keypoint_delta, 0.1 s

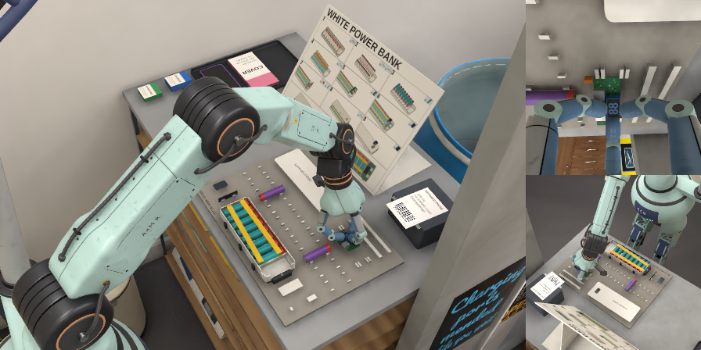R 191 1028 733, 22 93 -28, 98 -22 5, 15, tips 0 -17 133, 15 8 132, -11 6 133. Base. Camera 1062, 0 74 67, 100 0 0

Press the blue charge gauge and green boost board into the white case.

R496499497515498501487504500t500509494i493491493m503498498 B500500500
